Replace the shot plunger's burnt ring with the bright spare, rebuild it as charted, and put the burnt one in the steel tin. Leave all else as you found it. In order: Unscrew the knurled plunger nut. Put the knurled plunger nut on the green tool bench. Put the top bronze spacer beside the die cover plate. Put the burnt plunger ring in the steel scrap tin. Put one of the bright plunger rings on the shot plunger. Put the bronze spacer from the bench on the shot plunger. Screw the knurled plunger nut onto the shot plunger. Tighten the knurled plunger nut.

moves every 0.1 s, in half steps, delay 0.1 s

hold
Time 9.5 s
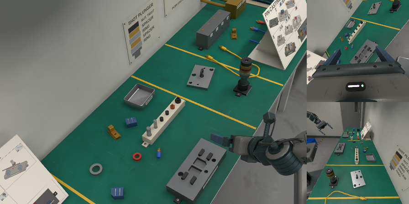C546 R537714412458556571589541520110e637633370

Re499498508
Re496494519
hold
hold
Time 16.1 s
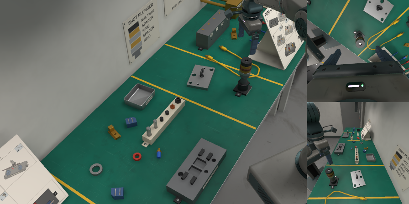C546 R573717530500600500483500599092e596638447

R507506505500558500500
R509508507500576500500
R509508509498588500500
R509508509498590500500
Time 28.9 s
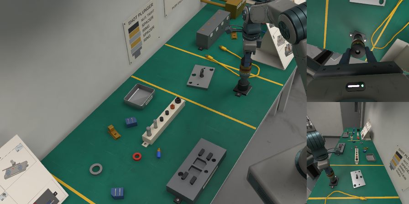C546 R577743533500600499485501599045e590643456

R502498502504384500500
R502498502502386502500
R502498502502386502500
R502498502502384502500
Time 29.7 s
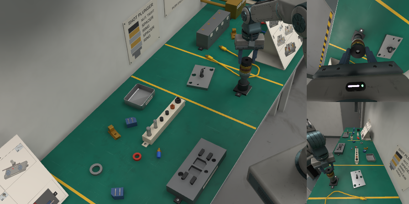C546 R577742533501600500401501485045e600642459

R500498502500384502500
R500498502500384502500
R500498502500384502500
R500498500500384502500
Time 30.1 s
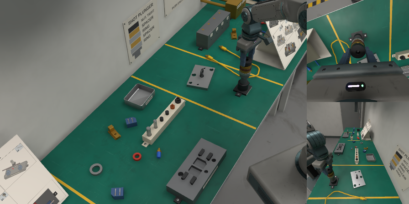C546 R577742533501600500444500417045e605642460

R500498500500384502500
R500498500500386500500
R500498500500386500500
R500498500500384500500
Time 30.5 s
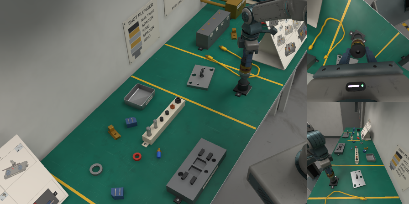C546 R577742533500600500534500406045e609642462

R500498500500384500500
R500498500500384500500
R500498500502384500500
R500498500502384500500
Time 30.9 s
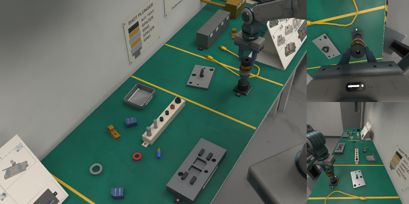C546 R577742533500600500593500463045e614643464

R500498500500386500500
R500498500500394500500
R500500500500416500500
R500500500500438500500e530508515
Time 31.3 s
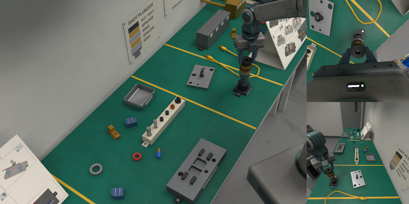C546 R577742533500600500594500535045e618644466

R500500500500450500500e553518528
R500500500500468500500e549518525
hold
R500500500500498500500
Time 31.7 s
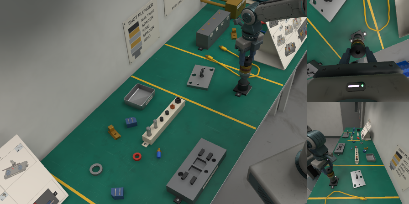C546 R577742533500600500583500556045e626646470

R500500502
hold
R500500502500504500513
R500500502500520500500e508502503
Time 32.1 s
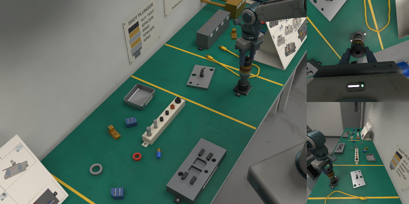C546 R577742533500600500584500555058e626646470

R500500500500544500500
R502500498500574500500
R500500498500600500500
R500500500500612500500
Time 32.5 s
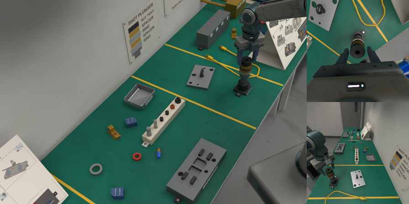C546 R577742533500600500600500499058e624645469

R500500500500614500500
R498498500500614500500
R498498498500616500500
R500500500500616500500
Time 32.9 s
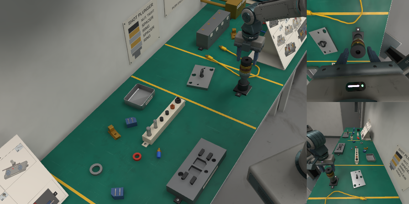C546 R576742533500600500574500433058e618643466

R502500500500616500500
R500500500498614500500
R500500500498614500500
R500500500500614500500
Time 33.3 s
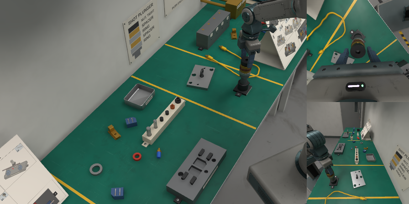C546 R577742533500600500500500400058e613642464

R500498500500616500500
R500498500500616500500
R502500500500616500500
R500500500500614500500
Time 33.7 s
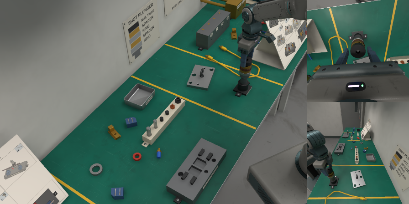C546 R577742533500600500419500441058e608642461

R500500500498614500500
R500500500498614500500
R500500500500616500500
R502500500500616500500
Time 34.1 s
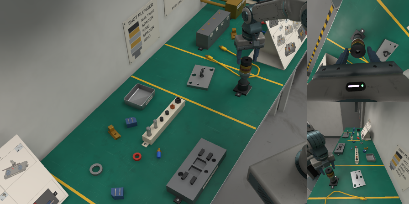C546 R577742533500600500400500510058e604642460

R500500498500614500500
R500500500498614500500
R500500500500616500500
R500500500500616500500
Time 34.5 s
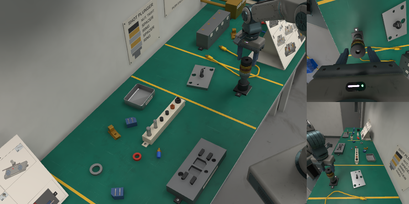C546 R577742533500600500440500580058e599642458

R502500500500616502500
R500500500500614502500
R500500500498614500500
R500500498498614500500
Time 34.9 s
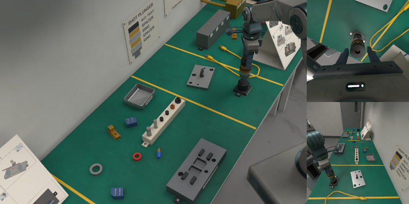C546 R577742533500600500529500596058e595642456

R500500500500616500500
R500500500500616500500
R500500500498612500500
R500500500498590500500
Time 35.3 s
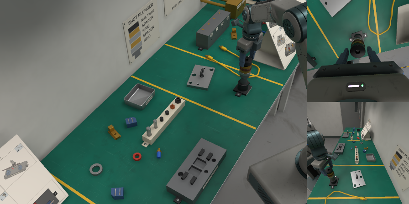C546 R577742533500600500585500552058e590643455

R500500500500566500500
R500502500500554500500e454516489
R500502500500538500500e442520486
R498500500
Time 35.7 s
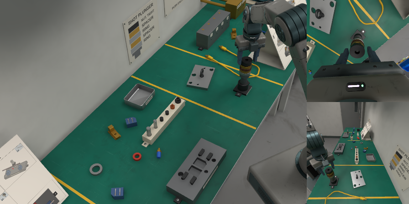C546 R576742533500600500599500512058e582646453

hold
R504500502500500500500
R500500500500500500460
R500500500500486500460e492504499
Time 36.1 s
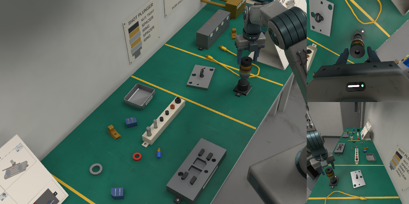C546 R577742533500600500599500513045e581646452

R502498500500464500460e490506497
R502498500500434500490
R502498500500406500490
R502498500502390500490
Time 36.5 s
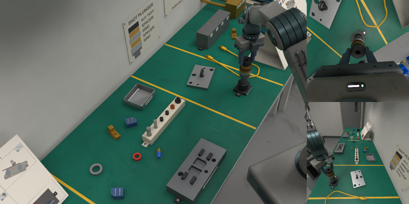C546 R577742533500600500579501561045e582646453

R502498500502386500500e541484509
R502498500502386500500
R502498500502384500500
R502498500502384500500
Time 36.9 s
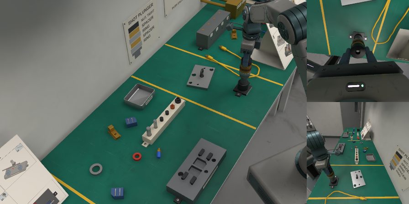C546 R577742533500600499508501600045e589644455

R502498500504384500500
R502498502504384500500
R502498502504384502500
R502498502502386502500
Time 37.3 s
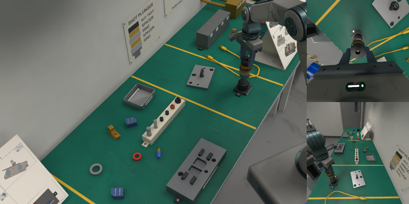C546 R577742533500600499431501573045e594643457

R502498502502386502500
R502498502504384502500
R502498502502384502500
R502498502502384502500
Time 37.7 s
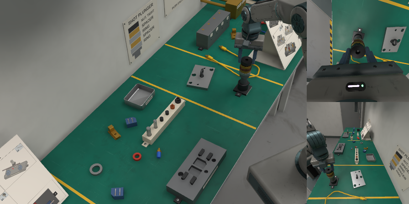C546 R577742533501600499400501498045e599642458

R502498502502384502500
R500498502502384502500
R500498502500386502500
R500498502500386502500
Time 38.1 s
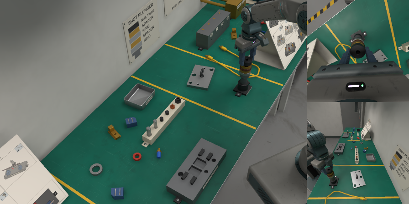C546 R577742533501600500434501425045e603642460

R500498502500384502500
R500498502500384502500
R500498500500384502500
R500498500500384502500
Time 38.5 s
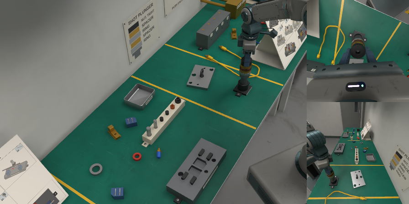C546 R577742533501600500502500400045e608642461

R500498500500384502500
R500498500500386502500
R500498500500386500500
R500498500500384500500
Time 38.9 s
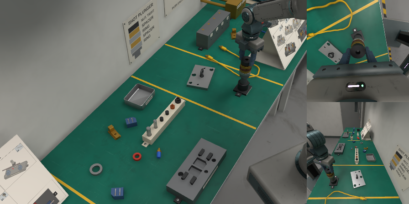C546 R577742533500600500575500434045e612642463

R500498500500384500500
R500498500500384500500
R500498500500384500500
R500498500500402500500
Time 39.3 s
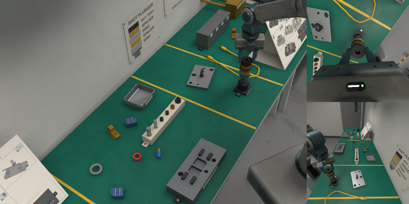C546 R577742533500600500598500521045e617643465

R500498500500428500500
R500500500500444500500e534512518
R500500500500456500500e553520528
R500498500500476500500
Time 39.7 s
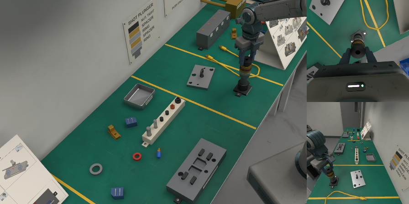C546 R576742533500600500584500554045e625646469

hold
hold
R500498500500522500513e511506507
R502498500500546500500
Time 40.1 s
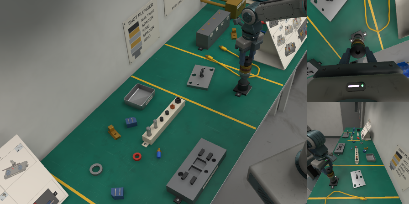C546 R576742533500600500585500552057e627646470

R502500500500576500500
R500500500500598500500
R498500500500608500500
R500500500498610500500
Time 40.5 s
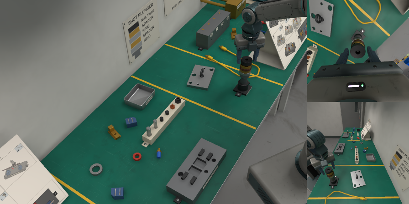C546 R577742533500600500600500490058e623645468

R500500500500610500500
R500500500500610500500
R500500498500610500500
R500500500498610500500
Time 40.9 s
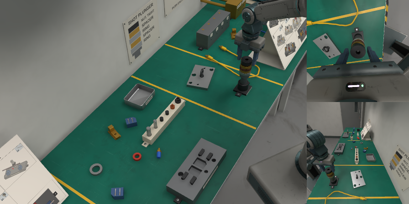C546 R577742533500600500562500422058e617643465

R500500500498610500500
R500500500500610500500
R500498500500610500500
R500498500500610500500
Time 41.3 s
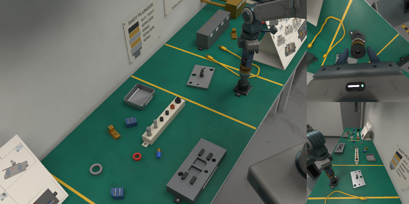C546 R576742533500600500488500401058e613642463

R502500500498610500500
R502500500498610500500
R500500500500610500500
R500500500500610500500
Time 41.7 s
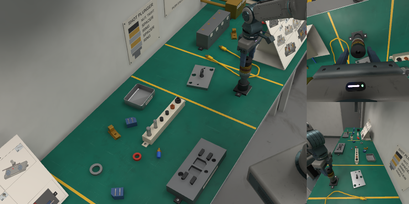C546 R577742533500600500420500440058e608642461

R500500498498610500500
R500500500498610500500
R500500500500610500500
R500500500500610500500
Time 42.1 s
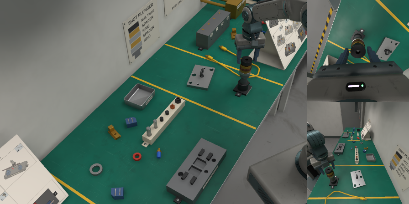C546 R577742533500600500401500515058e604641459

R500500500500610500500
R500500500498610500500
R500500500498610500500
R500500500500610500500
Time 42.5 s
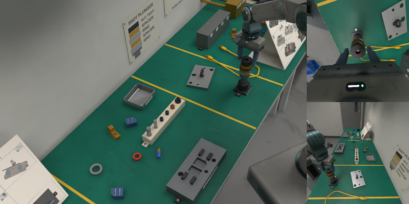C546 R577742533500600500442500581058e600642458

R500500500500610500500
R500500500500610500500
R500500500500610500500
R500500500500608500500
